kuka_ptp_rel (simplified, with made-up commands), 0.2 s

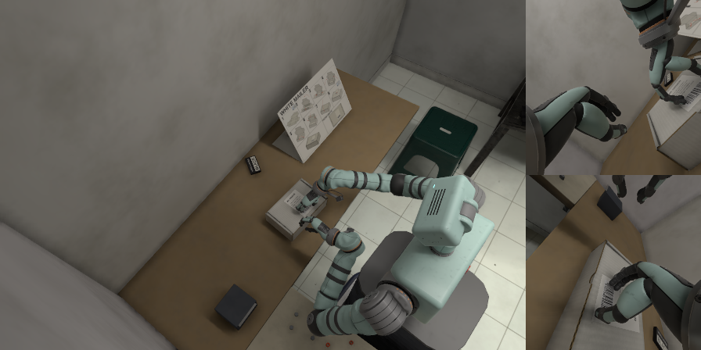R joints 41 17 -32 91 71 -88 1, 495 -13 83, 9 -4 -99, 36 93 -1, 44, tips 13 11 104, 18 67 105, 4 68 105. L joints 26 24 -55 131 -4 -115 90, 425 96 180, 62 21 -75, -78 3 -63, 16, tips 13 -25 104, 18 -53 105, 4 -53 106. Torso joints 287. Base. Camera 94 586 1542, 38 -35 -86, -74 -67 -6

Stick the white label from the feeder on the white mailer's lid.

R: PTP_REL {A1 0.36, A2 0.26, A3 0.07, A4 0.75, A5 0.59, A6 -0.89, A7 0.98}
R: GRIP(44.1)
R: SET_index({index_x -1.0, index_y -0.3, index_z 0.4})
L: PTP_REL {A1 -0.65, A2 0.19, A3 2.93, A4 2.47, A5 4.28, A6 -1.27, A7 -2.81}
L: GRIP(15.4)
